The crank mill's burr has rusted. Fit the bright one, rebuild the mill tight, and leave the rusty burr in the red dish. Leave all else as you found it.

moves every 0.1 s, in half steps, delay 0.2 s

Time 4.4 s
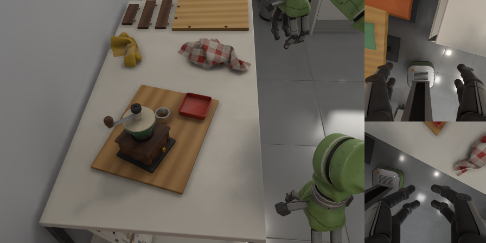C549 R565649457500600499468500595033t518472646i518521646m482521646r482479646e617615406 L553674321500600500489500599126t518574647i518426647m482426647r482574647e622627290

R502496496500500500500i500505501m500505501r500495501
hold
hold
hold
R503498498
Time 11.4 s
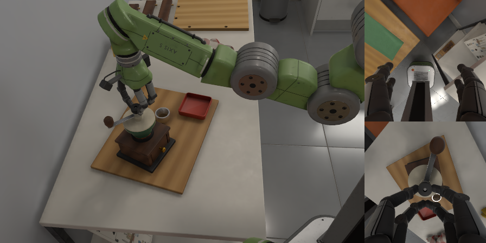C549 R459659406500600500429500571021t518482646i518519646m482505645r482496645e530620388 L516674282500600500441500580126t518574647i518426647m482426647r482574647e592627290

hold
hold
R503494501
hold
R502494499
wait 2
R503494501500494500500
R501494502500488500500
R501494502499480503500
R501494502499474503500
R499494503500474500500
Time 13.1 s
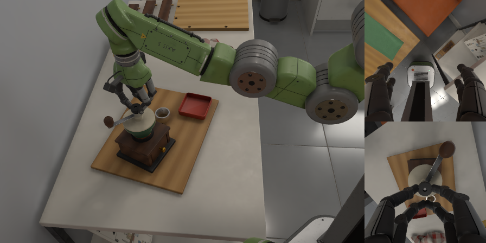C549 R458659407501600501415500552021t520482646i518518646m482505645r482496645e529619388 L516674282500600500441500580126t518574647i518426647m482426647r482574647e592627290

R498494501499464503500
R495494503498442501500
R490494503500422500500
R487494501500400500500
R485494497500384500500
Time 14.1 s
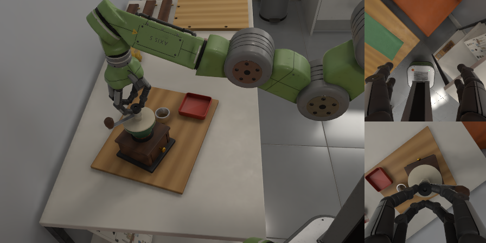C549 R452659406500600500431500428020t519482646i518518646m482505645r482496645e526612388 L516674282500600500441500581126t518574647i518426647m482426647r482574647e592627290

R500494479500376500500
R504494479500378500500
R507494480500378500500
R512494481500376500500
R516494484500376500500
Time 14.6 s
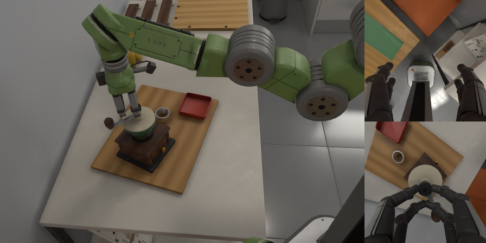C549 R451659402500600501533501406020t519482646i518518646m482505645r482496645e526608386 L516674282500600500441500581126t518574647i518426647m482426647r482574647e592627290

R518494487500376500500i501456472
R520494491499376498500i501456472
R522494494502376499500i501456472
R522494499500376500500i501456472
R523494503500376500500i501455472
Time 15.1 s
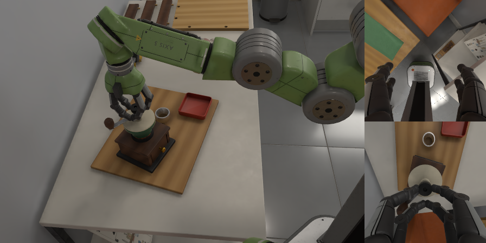C549 R455659399500600500599500488020t519482646i518519646m482505645r482496645e530610385 L516674282500600500441500581126t518574647i518426647m482426647r482574647e592627290

R520494507500380500500i501456472
R516494507502398499500i501456472
R513494507502420499500t500525489i501464481m500469479r500531479
R510494506500446500500t500509497i500487495m500488494r500512494
R506494503500466500500t500499500i500500501m500500501r500500501
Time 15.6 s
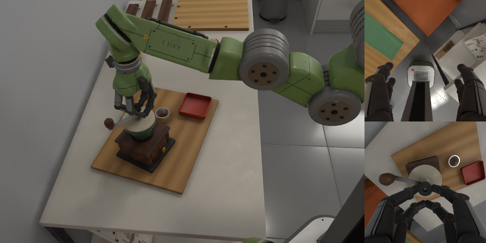C549 R459659400500600500563500577021t519482646i518519646m482505645r482496645e533610385 L516674282500600500441500580126t518574647i518426647m482426647r482574647e592627290

R504496500501484502500t500499500i500501500m500501500r500499500
R504496500t500499500i500501500m500501500r500499500
Rt500498500i500501499m500501499r500499499
Rt500494499i500504499m500506499r500494499
Rt500492500i500507499m500515500r500485500
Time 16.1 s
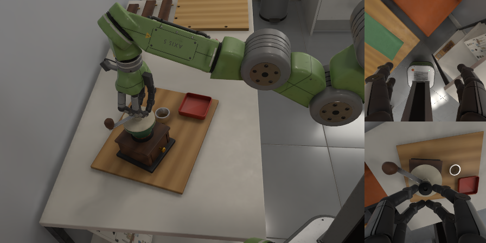C549 R459659401499600500545500589026t519480646i518522647m482507646r482493646e534610385 L516674282500600500441500580126t518574647i518426647m482426647r482574647e592627290

Rt500494500i500506500m500516501r500484501e485538502
R503500498t500499500i500502500
Rt500502500i500498500
R504500500t500503500
hold
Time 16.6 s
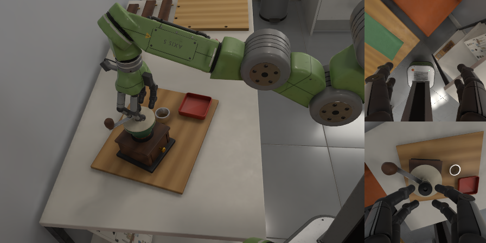C549 R459659401499600500545500589039t519473646i518527646m482523646r482477647e534611385 L516674282500600500441500581126t518574647i518426647m482426647r482574647e592627290

Rr500499500
Re485538502
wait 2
R502498496500514500500e493512499 Le497498499
R502498495500532500500
R498498492500558500500
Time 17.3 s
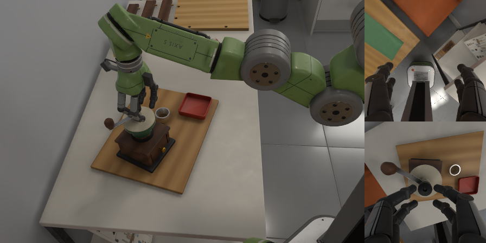C549 R459659401500600500546500589034t519475646i518525646m482524647r482476647e534611385 L516674282500600500441500581126t518574647i518426647m482426647r482574647e592627290

R494496490500582500500
R490498490500604500500
R486498492501616502500
R485498494501620502500
R486496499498620501500
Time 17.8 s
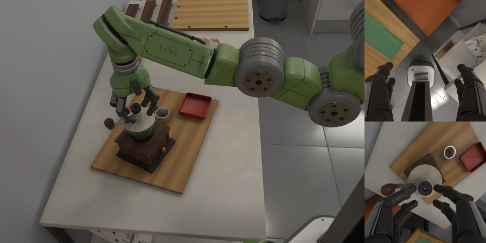C549 R457659399500600500592500540034t519475646i518525646m482524647r482476647e531615384 L516674282500600500441500580126t518574647i518426647m482426647r482574647e592627290

R486496503498620501500e480504505
R488498507501620502500e484494504
R490498510501620502500e486494503
R491498512500620500500
R494498515500620500500e484502509
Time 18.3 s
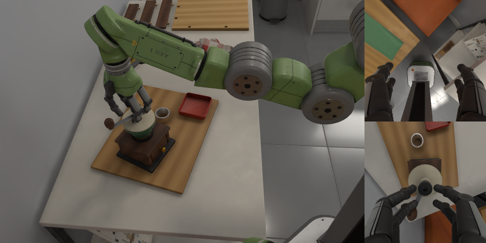C549 R452659400500600500578500438034t519475646i518525646m482524647r482476647e526618385 L516674282500600500441500580126t518574647i518426647m482426647r482574647e592627290

R498496517501620502500e493498508
R502498520501620502500e498498508
R506498519500620500500e498502508
R510496517498620501500e500502509
R512496514501622502500t499502500i500498500m500497500r500503500e506502506
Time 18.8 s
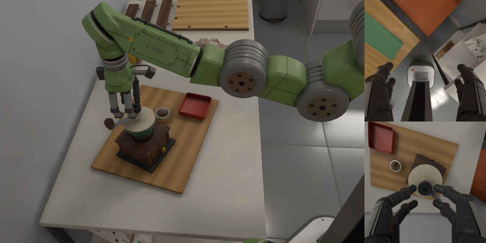C549 R451659404500600501482501402034t519475646i518525646m482524647r482476647e524618387 L516674282500600500441500580126t518574647i518426647m482426647r482574647e592627290

R516498512501622502500t499504500i500496500m500495500r500505500e509502504
R519498510500620500500r500505500e511504503
R522498506500620500500t500504500i500496500m500495500r500505500e511504503
R522498502500620500500t500504500i500496500m500495500r500505500e513500499 Le497502499
R521498497500620500500t500499500i500496500m500495500r500505500e513500499
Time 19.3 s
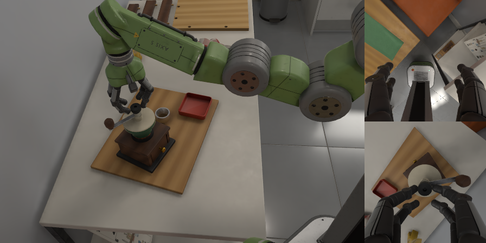C549 R454659407500600500405500470027t518479646i518522646m482520647r482480647e526618389 L516674282500600500441500581126t518574647i518426647m482426647r482574647e592627290

R519498494500616500500i500501500m500495500r500505500e514500497 Le497502499
R517498493500598500500m500495500r500505500e510504497
R514498492500574500500m500495500r500505500e505508497
R509498495500540500500m500495500r500505500e500508500
R503496498501514502500m500495500r500505500
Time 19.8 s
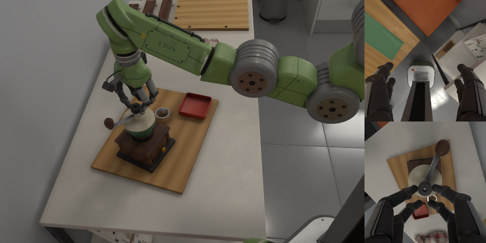C549 R458659406500600500422500562028t518478646i518522646m482513647r482487647e530619388 L516674282500600500441500581126t518574647i518426647m482426647r482574647e592627290

Rm500495500r500505500
R504498500m500495500r500505500
Rt500506498i500491497m500491496r500509496
Rt500520493i500473489m500475485r500525485
Rt500500501i500501501m500498500r500503500
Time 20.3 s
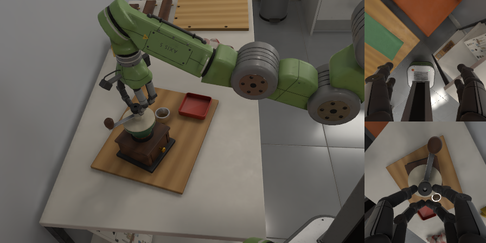C549 R458659406500600501429499571028t518478646i518522646m482507647r482493647e530620388 L516674282500600500441500581126t518574647i518426647m482426647r482574647e592627290

Rt501510496i500484494m500482491r500518491
Rt501522489i500468484m500467478r500533478
Rt500531483i500457473m500457465r500543465
R502498499500488500500t500527486i500461477m500461470r500539470
R499496503500466500500t500525488i500463480m500463473r500537473
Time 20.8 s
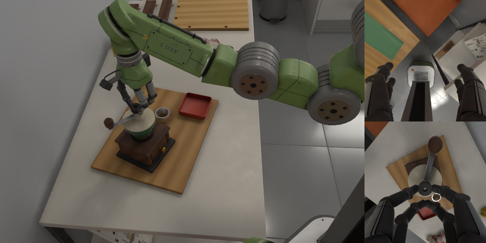C549 R459659406500600501429499571022t519481645i518519646m482505646r482495646e530620388 L516674282500600500441500581126t518574647i518426647m482426647r482574647e592627290

R494496506500434500500t500523489i500465482m500465475r500535475
R490496506500404500500t500522490i500467483m500466477r500534477
R486496503500384500500m500467477r500533477
R484496500500376500500t500521491i500468484m500467478r500533478
R484496495500374500500i500469485m500468479r500532479e482488501
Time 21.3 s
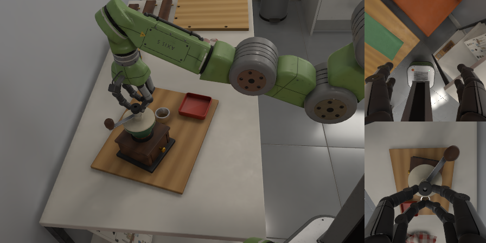C549 R456659407500600501403500524021t519482645i518519645m482505646r482495646e529618388 L516674282500600500441500581126t518574647i518426647m482426647r482574647e592627290

R486496492500374500500e483494498
R489496488500376500500e485496497
R491496484500376500500e486500496 Le497496499
R495496482500374500500i501470486r500531480e490502494
R498496480500376500500e493500492
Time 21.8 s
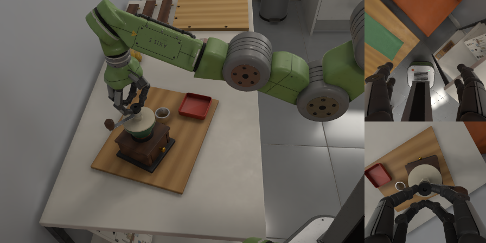C549 R452659406500600500437500423021t519481646i518518645m482505646r482495646e526614388 L516674282500600500441500581126t518574647i518426647m482426647r482574647e592627290

R503496480500376500500e498498492
R507496480500374500500e501500490
R511496482500374500500e504502491
R514496485500376500500e507504492
R517496486500376500500e508504493
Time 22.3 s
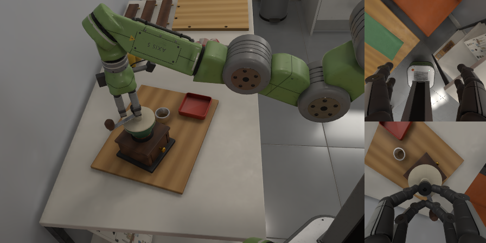C549 R451659401500600500552500415021t519481646i518518646m482505646r482495646e526614386 L516674282500600500441500580126t518574647i518426647m482426647r482574647e592627290

R519496489500376500500t499520491i501470485m500469480e510504494
R522496494500374500500i501470485e511504496
R522498499502374499500i501470485e511506499
R522498502502374499500i501470486e512502500
R522496506500374500500i501470486e510500501
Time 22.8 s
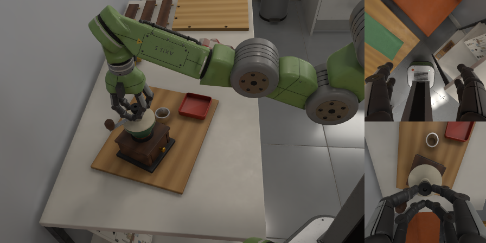C549 R455659399499600500600501498021t518481646i518519646m482505646r482495646e529616385 L516674282500600500441500580126t518574647i518426647m482426647r482574647e592627290

R518496508500388500500i501470485e511498503
R514498508500408500500i501470485e503502505
R510496506500434500500t500511496i501484494m500483491r500517491e498502504
R507496505500458500500t500499500i500499500m500499500r500501500
R505498502500476500500i500501500m500501500r500499500
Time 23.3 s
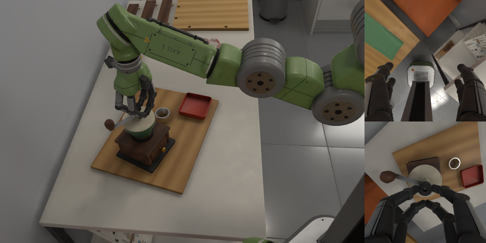C549 R459659400500600500558500581021t518481646i518519646m482505646r482495646e533616385 L516674282500600500441500581126t518574647i518426647m482426647r482574647e592627290

R504498500t500499500i500501500m500501500r500499500
Rt500498500i500501500m500501499r500499499
Rt500497500i500502500m500502500r500498500
Rt500492500i500507500m500511500r500489500
Rt500494500i500508500m500516500r500484500
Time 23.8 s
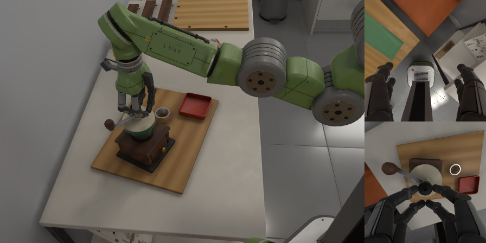C549 R459659401500600500546500589027t518478646i518522646m482507647r482492647e533616385 L516674282500600500441500580126t518574647i518426647m482426647r482574647e592627290

R503498501500502500500t500497501i500505500m500515500
R503498498500512500500t500501501i500500501r500491500
R502498495500530500500t500503500i500497500
R498498492500558500500i500496500
R494496490501584502500
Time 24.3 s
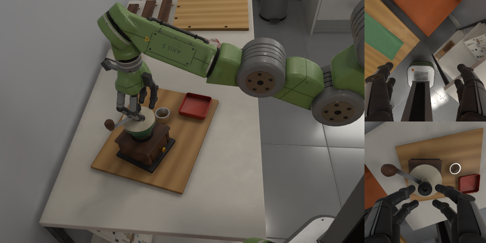C549 R459659401500600500551500586039t518473647i518528647m482523647r482477647e533616385 L516674282500600500441500580126t518574647i518426647m482426647r482574647e592627290

R490498490501604502500e483512498
R488498491500614500500e481502499
R485498494500618500500e479496500
R486496499500620500500e482494501
R486498503501620502500e483498503
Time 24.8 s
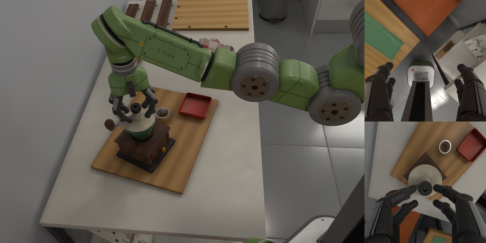C549 R456659399500600500598500519034t518475646i518525647m482524647r482476647e530619385 L516674282500600500441500581126t518574647i518426647m482426647r482574647e592627290

R486496508501620502500e482500505 Le497498499
R490498510500620500500e485498506
R492496514498622501500e484498509 Le497494499
R494498515501620502500e487504510 Le497494499
R498498517501620502500e491502508
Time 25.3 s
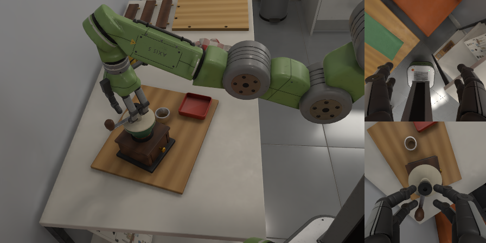C549 R452659400500600500563500423034t518475646i518524647m482524647r482476647e525617386 L516674282500600500441500580126t518574647i518426647m482426647r482574647e592627290

R501496518501620502500e493498508
R505498518500620500500
R511498515500620500500e502502508 Le495506498
R513498515501620502500t500502501i500497500m500497500r500503500e507498505
R517498513501622502500t500504501i500495500m500495500r500505500e510498506
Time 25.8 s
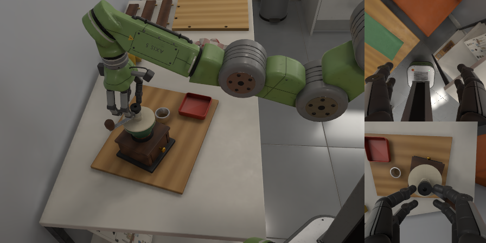C549 R451659405500600500461500408034t518475646i518524647m482524647r482476647e523618388 L516674282500600500441500581126t518574647i518426647m482426647r482574647e592626290

R520498511498622501500m500495500r500505500e509504504
R522496506498620501500t500506500i500495500m500495500r500505500e511504503
R522498502500620500500t500506500i500499500m500495500r500505500e512504500
R521498497500620500500t500504500m500495500r500505500e514500497 Le497500499
R519498494500616500500t501501499m500494500r500505500e511502496
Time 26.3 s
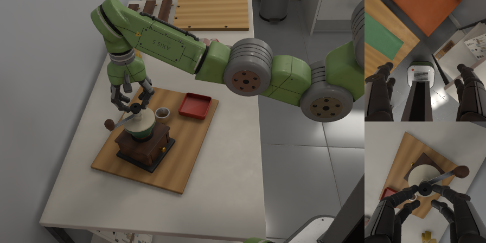C549 R455659408500600500400500491025t518480647i518521647m482519647r482481647e527618389 L516674282500600500441500580126t518574647i518426647m482426647r482574647e592627290

R517498493500598500500m500494500r500505500e509502495 Le497502499
R512498493500574500500m500494500r500505500e503508498
R507498496500540500500i500499500m500494500r500505500e501506497
R503498498500514500500m500494500r500505500e499504498
Rm500494500r500505500
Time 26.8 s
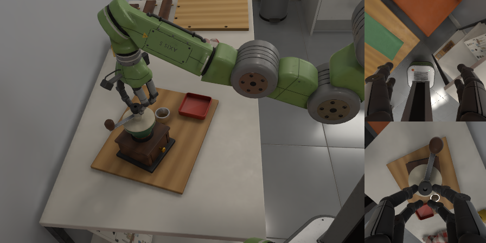C549 R459659406500600500429500570026t519479647i518521647m482510647r482489647e530620388 L516674282500600500441500581126t518574647i518426647m482426647r482574647e592627290

Ri500498499m500498499
Rt500510497i500486495m500488494r500511494
Rt500517493i500476490m500480488r500520488
Rt500518493i500475490m500478487r500522487
Rt500518493i500475490m500478488
Rt500518493m500478488r500521488
Rt500512495i500484494m500486493r500513493
R504496500t500511496i500485495m500487494r500512494
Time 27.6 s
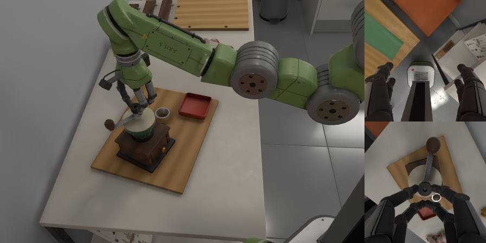C549 R458659406500600500429500570023t519481646i518519646m482505646r482494645e530620388 L516674282500600500441500580126t518574647i518426647m482426647r482574647e592627290

hold
R504494500r500513494
hold
R504496500
Rt500514495i500481493m500484492r500516492
R503496501500488500500t500511496i500484494m500487493r500513494
R500496504500466500500
R497496506500434500500
R491496508500402500500
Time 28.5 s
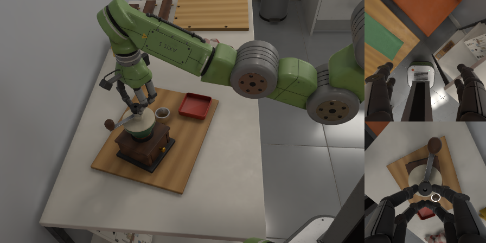C549 R458659406500600500425500566023t519481647i518520647m482505646r482494646e530619388 L516674282500600500441500580126t518574647i518426647m482426647r482574647e592627290

R486496503500384500500t499513495i500482493m500485492r500515492
R484496500498376501500t499515494i500479491m500482490r500518490e483484503
R485496497498376501500t499517493i500476490m500479488r500521488e482490501
R487496493500376500500t500520492i500473488m500476486r500524487e484494500
R487494489501374502500t500522490i500470486m500474484r500526484e486494496
